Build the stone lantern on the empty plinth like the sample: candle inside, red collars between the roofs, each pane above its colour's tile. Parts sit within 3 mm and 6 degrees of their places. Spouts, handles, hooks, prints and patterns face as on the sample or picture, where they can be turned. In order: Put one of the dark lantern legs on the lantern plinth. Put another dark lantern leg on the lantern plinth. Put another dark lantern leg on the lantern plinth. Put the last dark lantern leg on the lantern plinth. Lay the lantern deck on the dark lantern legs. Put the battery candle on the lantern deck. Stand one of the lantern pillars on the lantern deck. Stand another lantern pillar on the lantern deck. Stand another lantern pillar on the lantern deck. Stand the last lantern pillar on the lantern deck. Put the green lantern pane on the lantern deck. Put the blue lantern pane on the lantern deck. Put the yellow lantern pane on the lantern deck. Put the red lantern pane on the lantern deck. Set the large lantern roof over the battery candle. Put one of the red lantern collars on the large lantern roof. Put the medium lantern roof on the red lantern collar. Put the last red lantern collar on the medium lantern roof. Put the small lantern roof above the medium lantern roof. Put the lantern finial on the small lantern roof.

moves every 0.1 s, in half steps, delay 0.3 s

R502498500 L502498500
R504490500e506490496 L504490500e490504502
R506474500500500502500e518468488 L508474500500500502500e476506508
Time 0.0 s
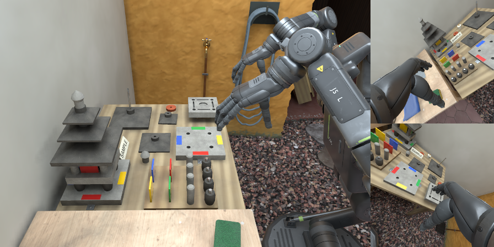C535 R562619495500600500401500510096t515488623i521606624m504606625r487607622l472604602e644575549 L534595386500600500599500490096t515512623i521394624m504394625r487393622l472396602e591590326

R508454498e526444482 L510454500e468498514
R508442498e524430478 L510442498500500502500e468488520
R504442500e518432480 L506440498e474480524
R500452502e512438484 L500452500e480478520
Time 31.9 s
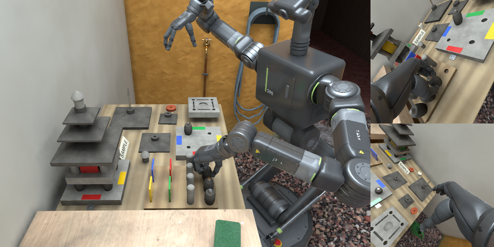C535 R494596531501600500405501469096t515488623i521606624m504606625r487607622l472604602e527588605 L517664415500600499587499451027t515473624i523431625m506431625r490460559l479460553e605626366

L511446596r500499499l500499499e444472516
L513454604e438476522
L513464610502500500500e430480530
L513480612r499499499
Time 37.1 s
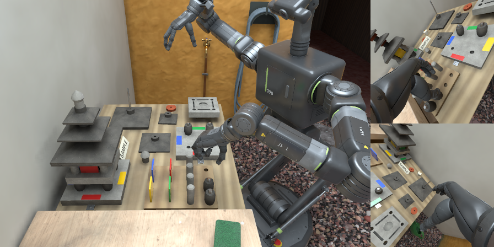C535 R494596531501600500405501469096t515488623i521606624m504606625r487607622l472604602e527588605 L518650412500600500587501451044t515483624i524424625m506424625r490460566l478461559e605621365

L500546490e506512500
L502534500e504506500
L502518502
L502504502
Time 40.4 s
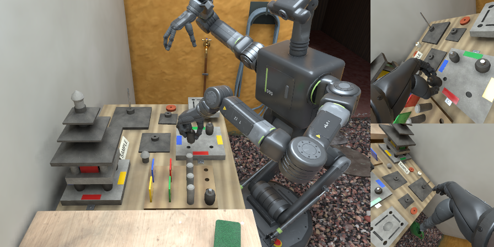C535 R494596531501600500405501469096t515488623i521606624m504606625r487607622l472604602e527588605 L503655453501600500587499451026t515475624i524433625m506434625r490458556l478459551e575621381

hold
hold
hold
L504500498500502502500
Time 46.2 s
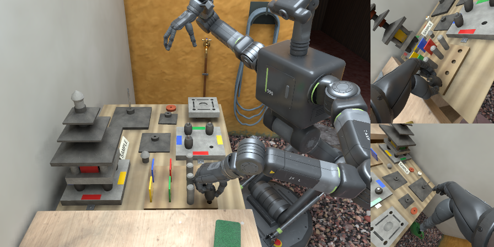C535 R494596530500600500405501469096t515488623i521606624m504606625r487607622l472604602e527588605 L518661392500600500587500451027t515475624i524433625m506433625r490460560l480461554e613625364

L513454608500500498500e462478506
L513464614
L513478616m500507497r500499499l500499499
L513492616
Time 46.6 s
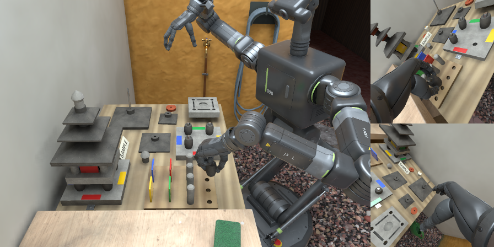C535 R494596531500600500405501469096t515488623i521606624m504606625r487607622l472604602e527588605 L519650409500600500587500451027t515475624i524433625m506433625r490459558l479461553e609622364

L513506614
L513520612
L511536606r499499499l500499499
L509546596e440520534
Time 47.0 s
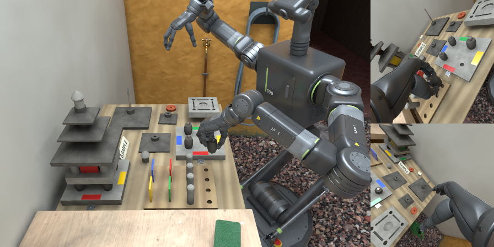C535 R494596531500600500405501469096t515488623i521606624m504606625r487607622l472604602e527588605 L522647432500600500587499451027t515475624i524433625m506433625r490458557l478459552e598619367

L508548568
L506544542
L506530518
L504518506
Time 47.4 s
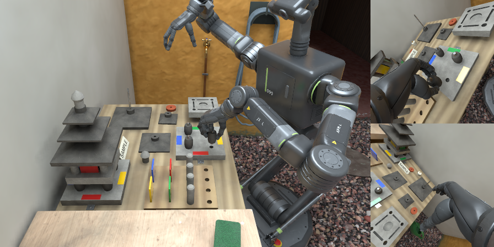C535 R494596531501600500405501469096t515488623i521606624m504606625r487607622l472604602e527588605 L524654453501600500587499451027t515475624i524433625m506433625r490457556l478458551e585623374

hold
hold
L502498498
hold
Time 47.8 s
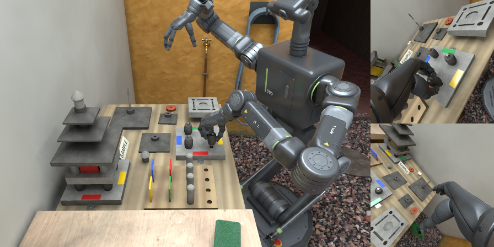C535 R494596531500600500405501469096t515488623i521606624m504606625r487607622l472604602e527588605 L524660457501600500587500451027t515475624i524433625m506433625r490457556l478458551e582626376

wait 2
L504502498500500502500
L504506498
L504512498
L502516498
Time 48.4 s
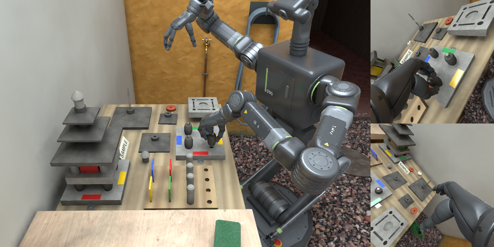C535 R494596531501600500405501469096t515488623i521606624m504606625r487607622l472604602e527588605 L524660457500600500587500451027t515475624i524433625m506433625r490457556l478458551e582627376

L502516498
L502510498
L502504498
hold
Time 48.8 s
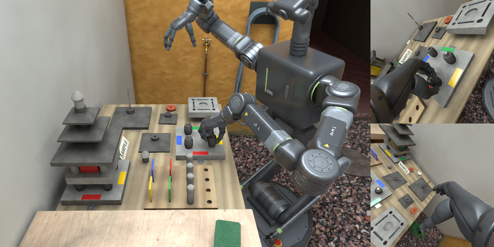C535 R494596531501600500405501469096t515488623i521606624m504606625r487607622l472604602e527588605 L524663457500600500587500451027t515475624i524433625m506433625r490457556l478458551e583628376

hold
hold
hold
L502502498
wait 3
Rr500499500
Ri501500500m501500500r500480501l501492504
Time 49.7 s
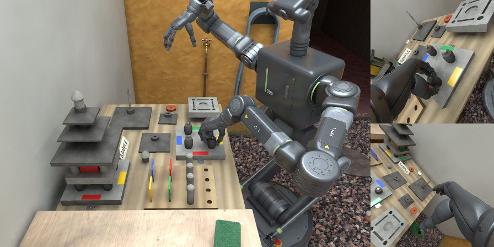C535 R494596531500600500405501469096t515488623i521606624m504606625r487607622l472604602e527588605 L524665456500600500587500451027t515475624i524433625m506433625r490457556l478458551e584629376

Ri502500500m502500500r501448487l503463506
Rr502436457l507439486
Ri502500500r502456447l507444457
Rr502484459l505472452
Rr501498485l501496470
Rr500500498l500501493
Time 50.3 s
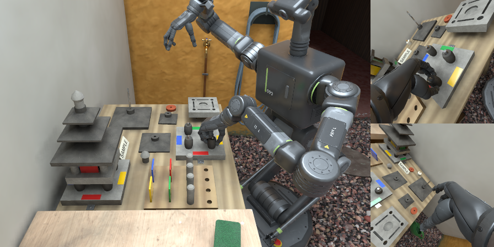C535 R494596531501600500405501469096t515488623i523605624m506606625r488556609l474567608e527588605 L524665456500600500587500451027t515475624i524433625m506433625r490457556l478458551e584629376

Rt500502501i500494501m500497500r500500497l500500497 Lt501488498i499506499m500505499
Rt500508501i500489501m500492500l500500498 L502500498t500496499i500502499m500502499
Rt500511501i500486501m500488500 Lt500501500i500499500m500499500
Rt500512501i500488500m500488500 L502500498t500501500i500499500m500499500
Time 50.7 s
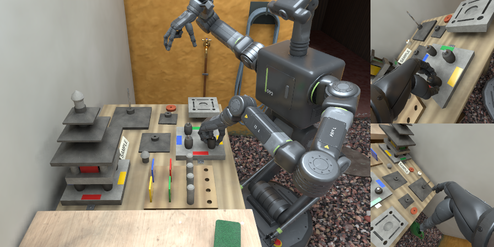C535 R494596531500600500405501469096t515488623i524605624m506606625r490539570l479539561e527588605 L524665456500600500587500451027t515475624i524433625m506433625r490457556l478458551e584629376

R504500498500498502500t500512500i500489500m500488500 L502498498t500502500i500498500m500498500
R510510502498492504500t500512500i500489500m500488500 L504494498t500502500i500497500m500498500
R518522508498486506500t500512500i500488500m500488500 L502486500500502502500t500506500i500493500m500493500r500501501l500501501
R526532512496478508500t500512500i500488500m501488500 L502470500502504502500t500505500r500501502
